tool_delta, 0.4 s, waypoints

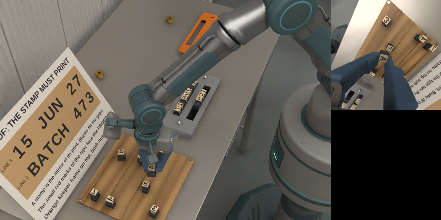R -43 1028 690, -1 100 -1, -99 -1 11, 17. Base. Camera 1129, 0 76 66, 100 0 0

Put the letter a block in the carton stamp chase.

R393465500500498510495 B500500500
